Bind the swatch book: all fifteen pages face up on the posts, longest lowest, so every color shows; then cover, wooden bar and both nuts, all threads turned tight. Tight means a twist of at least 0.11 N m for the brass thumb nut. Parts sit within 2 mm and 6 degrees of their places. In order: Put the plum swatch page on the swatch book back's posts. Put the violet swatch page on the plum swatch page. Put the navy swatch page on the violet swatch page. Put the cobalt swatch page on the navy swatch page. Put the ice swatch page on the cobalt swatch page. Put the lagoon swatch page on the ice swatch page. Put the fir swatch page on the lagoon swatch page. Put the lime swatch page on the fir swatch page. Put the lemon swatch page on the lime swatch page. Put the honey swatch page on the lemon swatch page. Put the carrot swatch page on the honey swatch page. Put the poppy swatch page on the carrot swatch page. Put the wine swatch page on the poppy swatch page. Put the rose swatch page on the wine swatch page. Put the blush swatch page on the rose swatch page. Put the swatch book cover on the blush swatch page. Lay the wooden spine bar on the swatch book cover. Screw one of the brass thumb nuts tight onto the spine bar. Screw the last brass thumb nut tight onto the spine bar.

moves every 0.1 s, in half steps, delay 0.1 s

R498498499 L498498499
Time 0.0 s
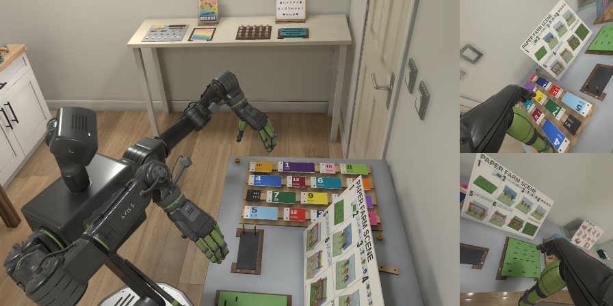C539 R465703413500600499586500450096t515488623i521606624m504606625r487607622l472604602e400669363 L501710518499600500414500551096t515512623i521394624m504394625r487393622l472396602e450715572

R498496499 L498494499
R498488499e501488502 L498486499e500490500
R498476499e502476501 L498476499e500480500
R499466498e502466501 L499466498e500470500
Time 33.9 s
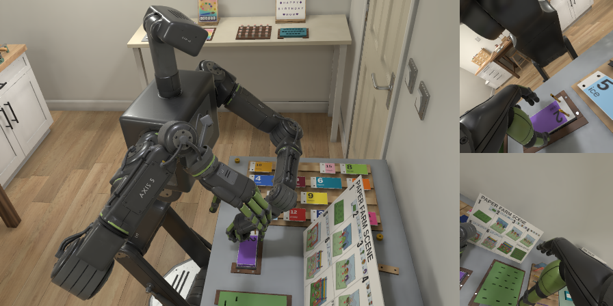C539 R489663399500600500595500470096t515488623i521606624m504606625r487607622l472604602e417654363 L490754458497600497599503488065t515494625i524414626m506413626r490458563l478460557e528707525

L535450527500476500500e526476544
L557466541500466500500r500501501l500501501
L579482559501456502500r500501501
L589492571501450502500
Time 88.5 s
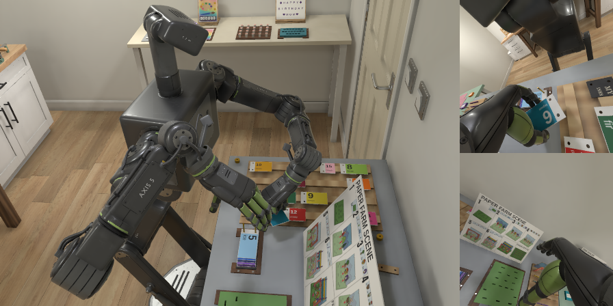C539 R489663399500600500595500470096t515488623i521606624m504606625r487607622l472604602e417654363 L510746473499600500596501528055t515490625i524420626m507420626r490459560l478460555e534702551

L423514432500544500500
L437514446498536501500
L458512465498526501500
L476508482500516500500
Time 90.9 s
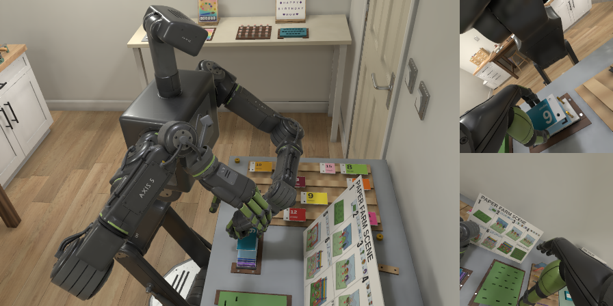C539 R489663399500600500595500470096t515488623i521606624m504606625r487607622l472604602e417654363 L490750457498600500599502486055t516490625i524420626m507420626r490459560l478460555e528704522

L500506521500502500500
L499506511
L499504504
L499502502
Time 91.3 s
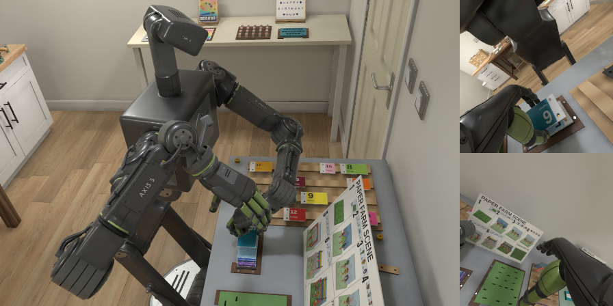C539 R489663399500600500595500470096t515488623i521606624m504606625r487607622l472604602e417654363 L490752461497600500599503485055t516490625i524420626m507420626r490459560l478460555e529706526

L499502502
L501502502
hold
L498500501
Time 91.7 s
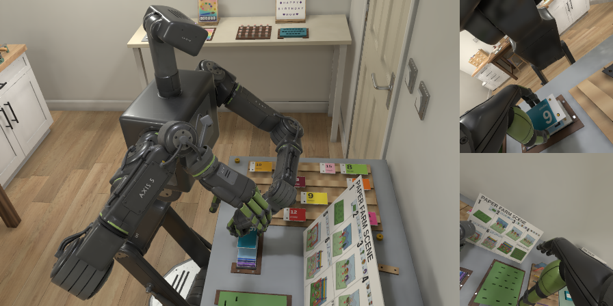C539 R489663399500600500595500470096t515488623i521606624m504606625r487607622l472604602e417654363 L491753461498600500599502485055t516490625i524420626m507420626r490459560l478460555e529706526

L496500501e503496497
hold
L501500504
L501502504
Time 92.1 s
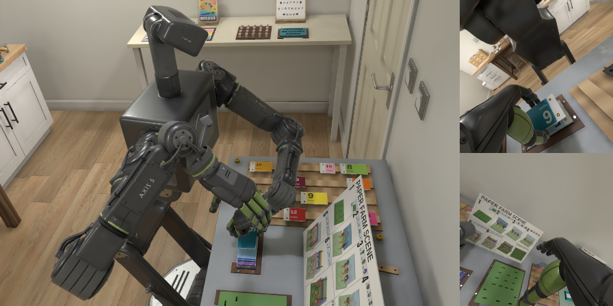C539 R489663399500600500595500470096t515488623i521606624m504606625r487607622l472604602e417654363 L490753460498600500599502485055t516490625i524420626m507420626r490459560l478460555e529705526

L499502502t499495500m500502500
hold
hold
hold
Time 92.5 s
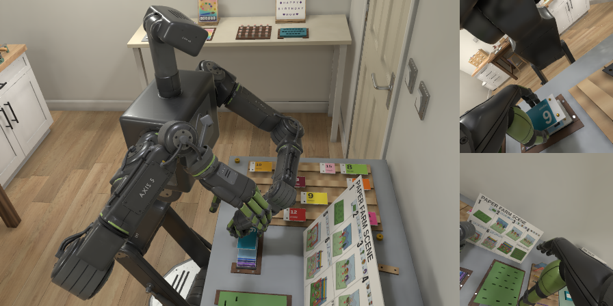C539 R489663399500600500595500470096t515488623i521606624m504606625r487607622l472604602e417654363 L490754461497600500599502485055t515490625i524420626m507420626r490459560l478460555e529706526

L499506502
L499516502
L499528502
L499536502
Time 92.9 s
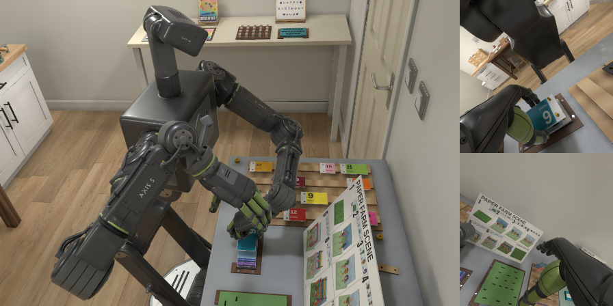C539 R489663399500600500595500470096t515488623i521606624m504606625r487607622l472604602e417654363 L490756461498600500599502486055t515490625i524420626m507420626r490459560l478460555e529706526

L499532502
L501520502
L499508502t501495499
L499502502
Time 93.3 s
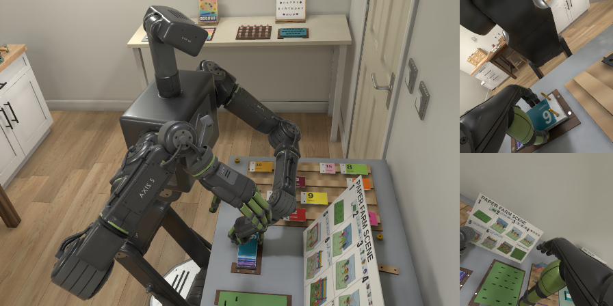C539 R489663399500600500595500470096t515488623i521606624m504606625r487607622l472604602e417654363 L490762461497600500599503486055t515489625i524420626m507420626r490459560l478460555e527709526

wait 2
Lt501496500
L499500502t500499500i500501500m500501500
Lt500501500i500499500m500499500
L499498502t500503500i500496500m500496500
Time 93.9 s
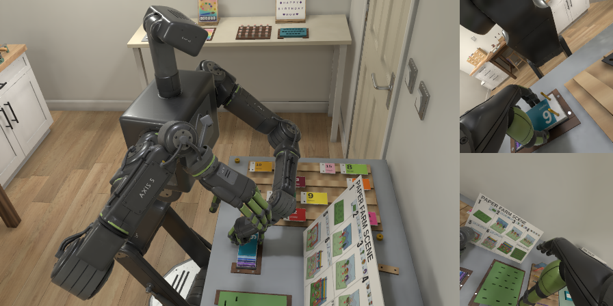C539 R489663399500600500595500470096t515488623i521606624m504606625r487607622l472604602e417654363 L490763461498600500599502485055t515490624i524420626m507420626r490459560l478460555e527709526

L499494502t500505500i500494500m500494500
L499492502
L499486502t500501500i500497500m500497500r500500502l500500502
L499478502r500501503
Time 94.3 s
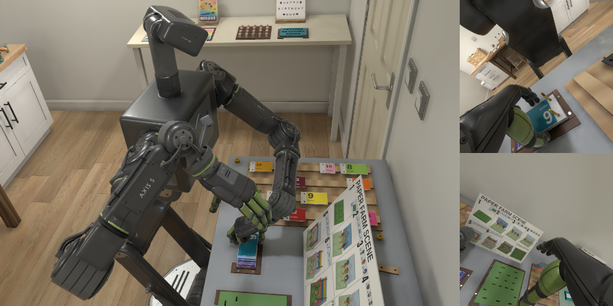C539 R489663399500600500595500470096t515488623i521606624m504606625r487607622l472604602e417654363 L490762461498600500599502485065t515494624i524414626m507414626r490459560l478460555e527709526

L500462500r500501504
L501448502l500500502
L502442508500494500500r500500502
L507444517500486500500r500500502
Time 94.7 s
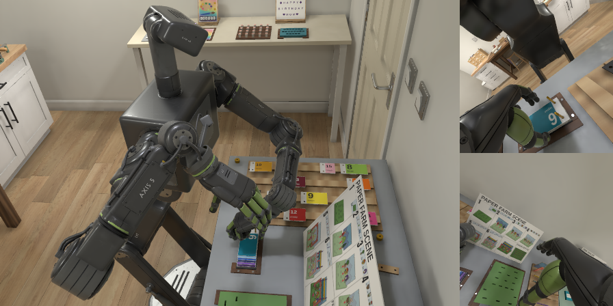C539 R489663399500600500595500470096t515488623i521606624m504606625r487607622l472604602e417654363 L491755461498600500599502486065t515494624i524413626m507413626r490460564l478460557e529706526

L518458530500474500500l500500501
L524474543500462500500l501501502e518492574
L529488554500454500500
L535496558500450500500
